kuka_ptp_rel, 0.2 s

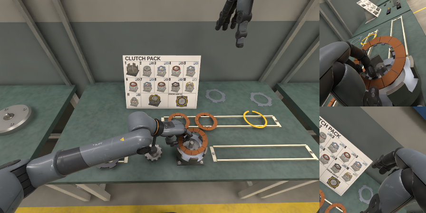R joints 76 87 -35 123 88 -92 55, 520 -229 485, 0 0 -100, 100 0 0, 96, tips 17 -13 122, 29 106 123, 6 107 125, -18 107 121. L joints 35 39 -64 121 49 -41 10, 407 -117 98, -7 -33 -94, -32 90 -29, 8, tips 17 -28 109, 25 -61 110, 6 -45 64, -14 -43 57. Torso joints 739. Base. Camera 129 -6 632, 67 -5 -74, -7 -100 0

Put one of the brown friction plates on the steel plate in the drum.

L: PTP_REL {A1 0.11, A2 -0.05, A3 -0.69, A4 -1.25, A5 1.32, A6 1.14, A7 -2.02}
L: GRIP(0.0)
